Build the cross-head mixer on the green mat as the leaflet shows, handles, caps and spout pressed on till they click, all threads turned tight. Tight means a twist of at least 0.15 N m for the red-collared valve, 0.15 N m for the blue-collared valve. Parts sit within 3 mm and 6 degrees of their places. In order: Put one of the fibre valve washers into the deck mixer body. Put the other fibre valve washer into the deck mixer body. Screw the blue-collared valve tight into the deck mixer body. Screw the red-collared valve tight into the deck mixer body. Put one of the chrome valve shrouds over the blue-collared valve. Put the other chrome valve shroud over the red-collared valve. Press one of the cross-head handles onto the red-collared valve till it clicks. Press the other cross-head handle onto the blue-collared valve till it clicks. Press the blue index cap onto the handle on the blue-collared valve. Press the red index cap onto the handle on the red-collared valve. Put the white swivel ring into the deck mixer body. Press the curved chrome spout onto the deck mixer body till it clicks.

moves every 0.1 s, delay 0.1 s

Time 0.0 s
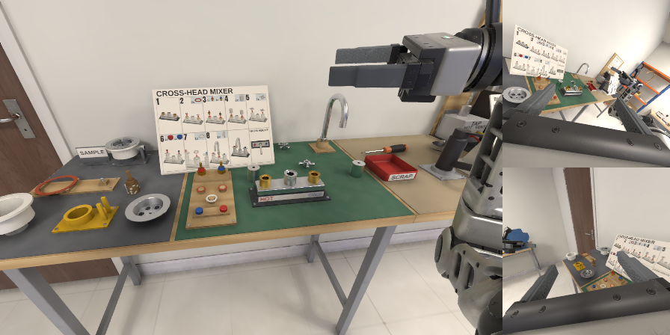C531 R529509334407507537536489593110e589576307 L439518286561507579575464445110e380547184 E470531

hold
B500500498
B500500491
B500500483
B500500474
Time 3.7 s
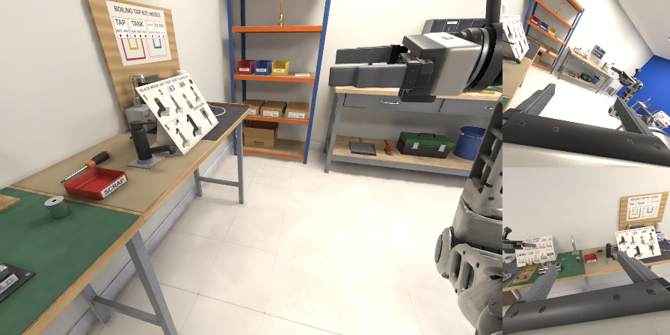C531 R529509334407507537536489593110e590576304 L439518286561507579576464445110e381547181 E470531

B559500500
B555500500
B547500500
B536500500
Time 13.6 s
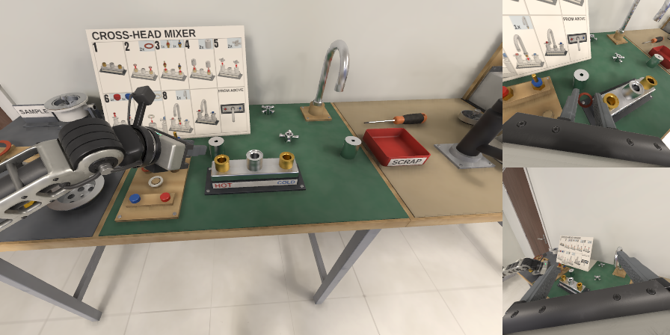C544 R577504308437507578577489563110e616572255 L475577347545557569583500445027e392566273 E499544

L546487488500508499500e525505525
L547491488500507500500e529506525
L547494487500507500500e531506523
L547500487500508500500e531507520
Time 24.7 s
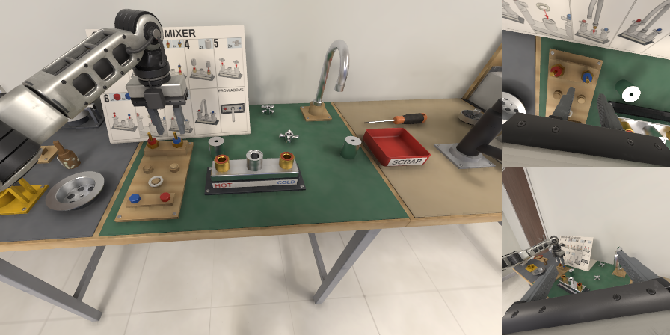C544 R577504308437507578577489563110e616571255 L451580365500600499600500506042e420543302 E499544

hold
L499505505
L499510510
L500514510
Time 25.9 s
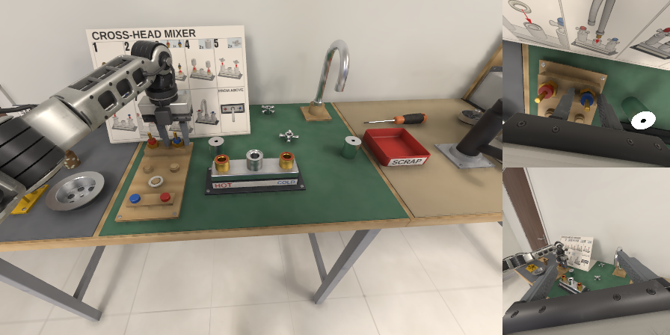C544 R577504308437507578577489563110e616572255 L450593370500600500600500506042e425547303 E499544

hold
hold
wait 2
L500500500501500500490
hold
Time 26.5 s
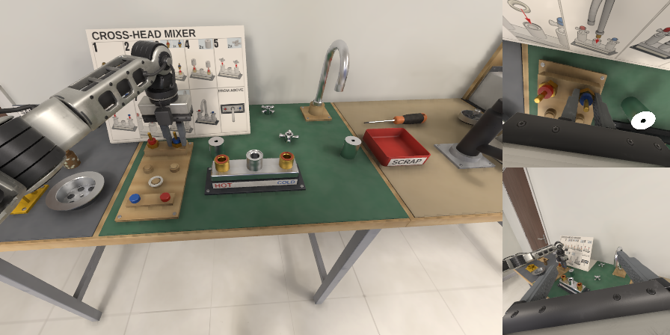C544 R577504308437507578577489563110e616572255 L450593370500600500600500506025e425547303 E499544

hold
L500495500
L500490500
L500484500
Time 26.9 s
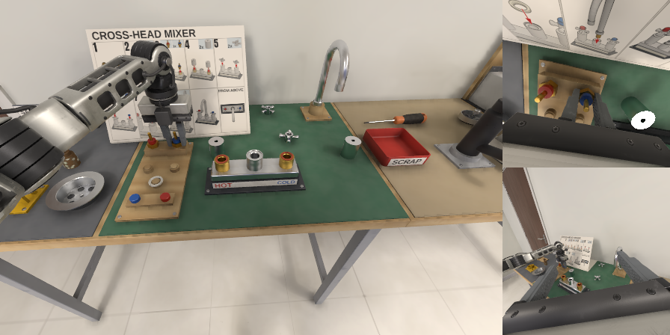C544 R577504308437507578577489563110e616572255 L450593370500600500600500506025e424547303 E499544

L502480499
L511477495
L522476491
L533478486
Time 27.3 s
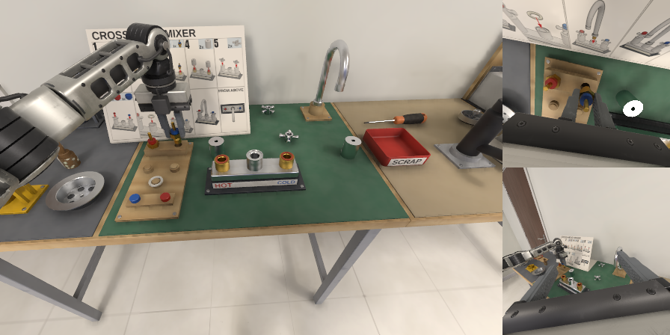C544 R577504308437507578577489563110e616572255 L452584369500600501600500506025e424543303 E499544

L541482483e511491505
L545486481e511486505
L546488480e512482505
L546490480e515486504
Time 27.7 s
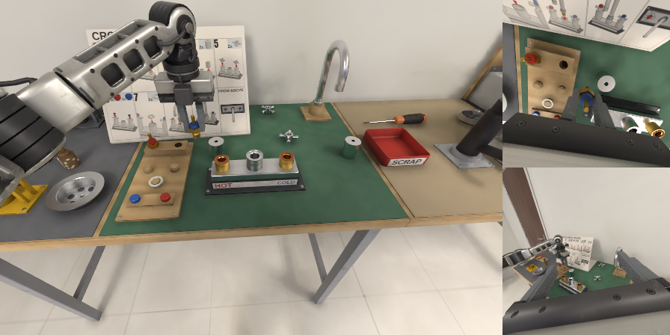C544 R577504308437507578577489563110e616572255 L469576362500600501600500506025e428539305 E499544

L545491479e518488504
L545493479e522491504
L546494479e525494503
Re500500500 L546496479e527492502
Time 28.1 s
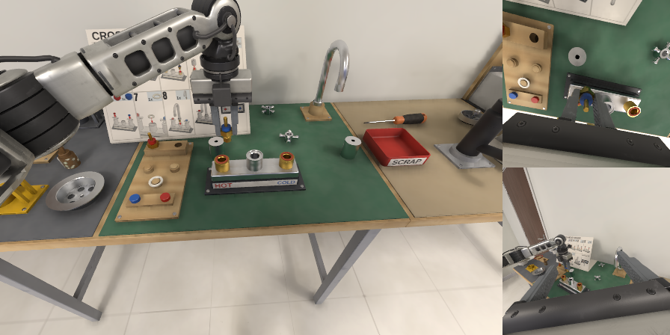C544 R577504308437507578577489563110e616572255 L489572352500600501600500506025e436534306 E499544

L546497479e529490501
L546499479e532492500
L544502481
L536505489
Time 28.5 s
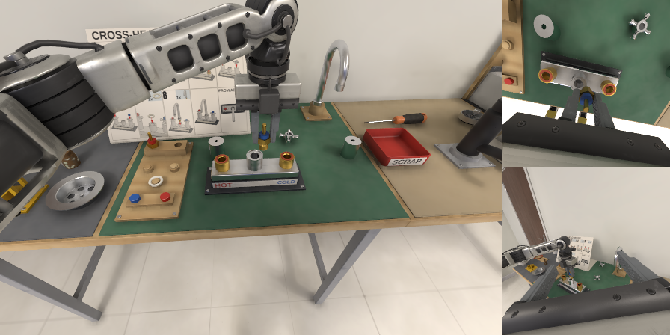C544 R577504308437507578577489563110e616571255 L510571343500600500600500506025e449530307 E499544

L525507497
L513506501
hold
hold
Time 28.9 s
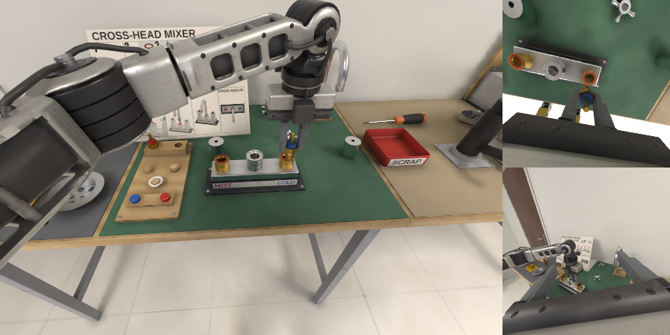C544 R577504308437507578577489563110e615572255 L522574340500600500600500506025e459531305 E499544

hold
L499500506
L499501512
L499505513
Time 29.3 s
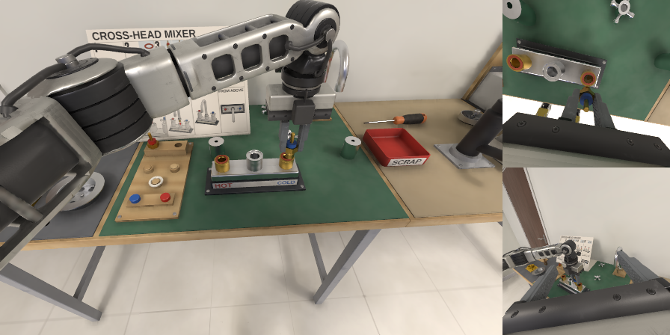C544 R577504308437507578577489563110e616572255 L521574342500600500600500506025e461530305 E499544

L499508510
L499508505500499500500
L500506501
L500505500500500500500
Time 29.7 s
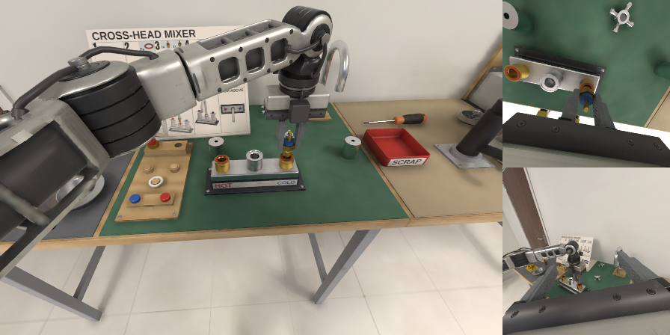C544 R577504308437507578577489563110e616572255 L521577345500600500600500507025e462531305 E499544

L500504500
L500502500
hold
L500500500
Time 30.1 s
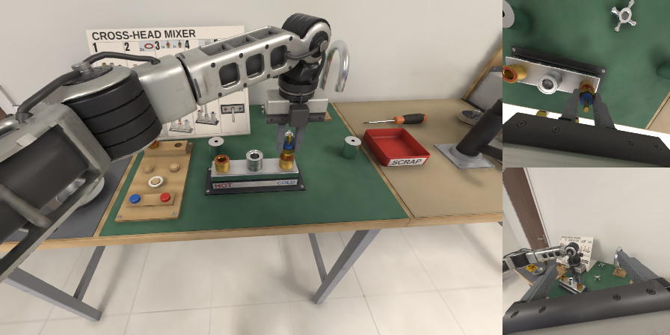C544 R577504308437507578577489563110e616572255 L521579345500600500600500507025e462532305 E499544

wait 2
L500503500
L500507500
L500508501
L500505500
L499503500
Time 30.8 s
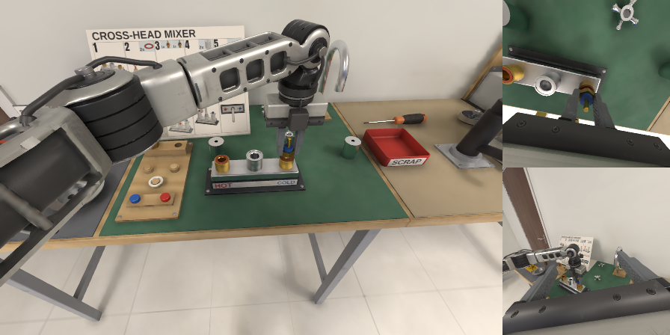C544 R577504308437507578577489563110e616572255 L521581345500600500600500507025e462534305 E499544

hold
hold
L499500501500523500500
L500501501500547500500
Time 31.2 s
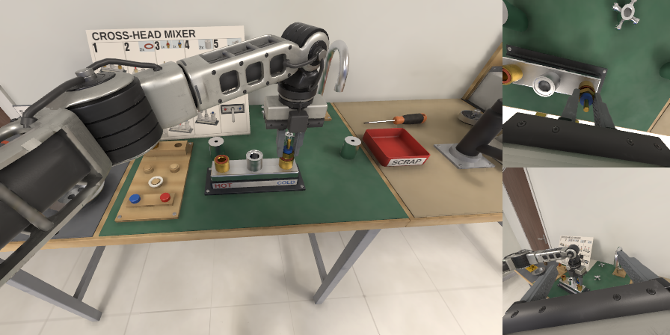C544 R577504308437507578577489563110e615572255 L521582345500600500600500507025e462534305 E499544

L500501500500554500500
L500501500500555500500
L500501500500555500500
L500501500500555500500
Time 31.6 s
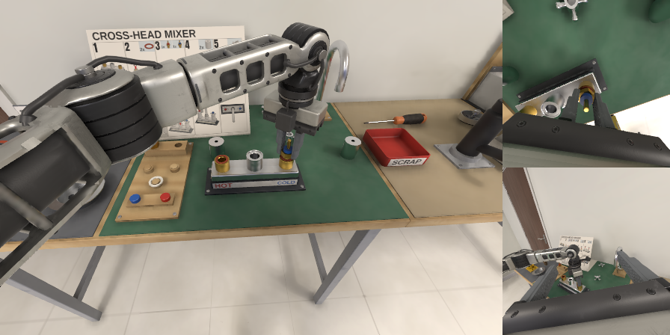C544 R577504308437507578577489563110e616572255 L521582345500600500569500428025e462533305 E499544

L500501500500555500500
L500501500500554500500
L500501500500554500500
L500501500500555500500
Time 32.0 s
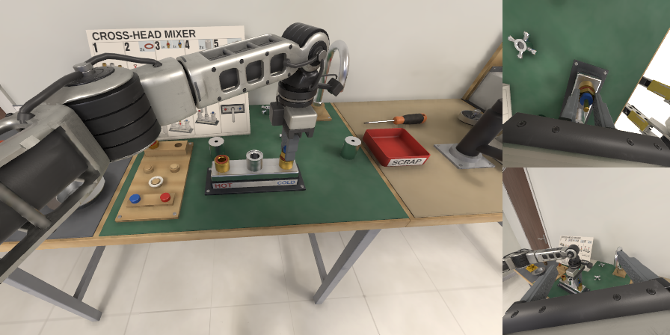C544 R577504308437507578577489563110e616572255 L521582345500600500494500400025e462532305 E499544

L500501500500555500500
L500501500500555500500
L500501500500555500500
L500501500500555500500
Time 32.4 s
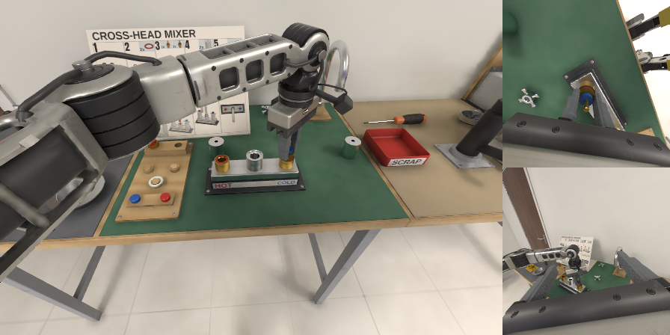C544 R577504308437507578577489563110e616572255 L521582345500600500421500438025e462532305 E499544

L500501500500555500500
L500501500500554500500
L500501500500554500500
L500501500500553500500
